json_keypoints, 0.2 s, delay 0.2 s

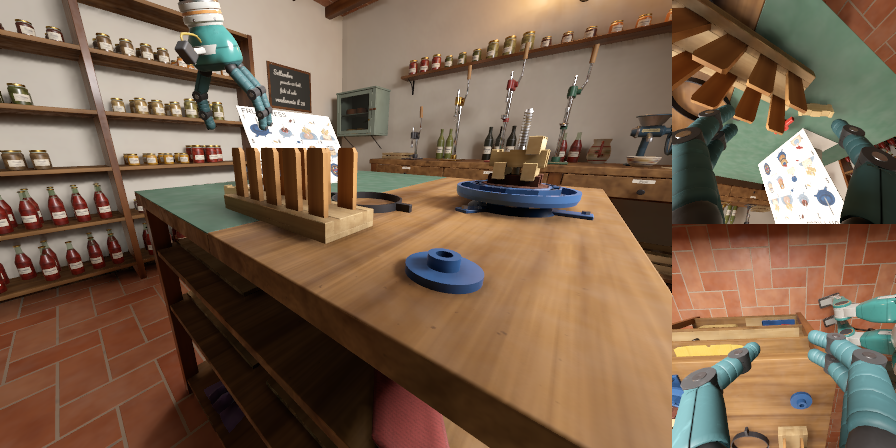R 402 -287 194, -1 -2 -100, -95 31 0, 53, tips 0 -35 145, 12 34 146, -12 35 146. L 584 431 186, 36 6 -93, -17 99 0, 107, tips 0 63 146, 12 -62 147, -12 -61 147. Base. Head 24 17. Camera 184 38 135, 87 39 -30, 41 -91 0
{"right": {"points": [402.7, -285.2, 313.9, 436.4, -298.7, 193.8, 367.3, -276.0, 193.9], "thumb": [0.0, -35.4, 145.3], "index": [11.5, 34.2, 146.4], "middle": [-11.5, 34.6, 146.2]}, "left": {"points": [541.1, 424.4, 297.5, 572.8, 494.1, 185.4, 594.7, 368.8, 185.8], "thumb": [0.0, 62.9, 146.0], "index": [11.5, -61.6, 147.0], "middle": [-11.5, -61.1, 146.8]}, "base": [0.0, 0.0, 0.000], "head": [0.419, 0.300]}

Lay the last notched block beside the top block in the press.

{"right": {"points": [424.4, -167.8, 267.8, 459.0, -180.4, 147.8, 388.8, -156.7, 147.9], "thumb": [0.0, -36.3, 145.4], "index": [11.5, 34.7, 146.4], "middle": [-11.5, 35.4, 146.2]}, "left": {"points": [599.2, 522.8, 261.4, 632.4, 587.1, 149.6, 652.2, 473.7, 149.6], "thumb": [0.0, 57.8, 146.1], "index": [11.5, -57.7, 147.4], "middle": [-11.5, -58.0, 147.0]}, "base": [0.1, 0.1, 0.000], "head": [0.417, 0.300]}
